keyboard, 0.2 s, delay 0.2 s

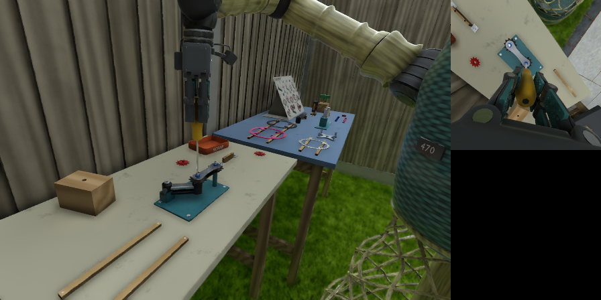R -58 125 531, 0 100 0, 0 0 -100, 24. Camera 369, 2 38 93, 100 -6 0

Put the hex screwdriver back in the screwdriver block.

> r1 e21 x9
